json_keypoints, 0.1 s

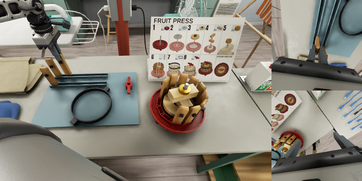R 561 -273 301, 0 0 -100, 0 -100 0, 110. L 398 555 153, 0 0 -100, -89 -45 0, 11. Base. Head 26 52. Camera 108 33 523, 56 27 -78, 43 -90 0
{"right": {"points": [561.3, -273.0, 421.3, 561.3, -208.0, 301.4, 561.3, -338.0, 301.3]}, "left": {"points": [397.4, 554.6, 273.4, 383.8, 547.8, 153.4, 411.4, 561.8, 153.4]}, "base": [0.0, 0.0, 0.000], "head": [0.449, 0.901]}

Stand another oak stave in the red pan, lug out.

{"right": {"points": [561.4, -273.2, 421.2, 561.4, -208.2, 301.2, 561.4, -338.2, 301.1]}, "left": {"points": [395.2, 497.0, 284.4, 386.1, 493.4, 164.4, 404.7, 500.9, 164.4]}, "base": [0.1, -0.1, 0.000]}
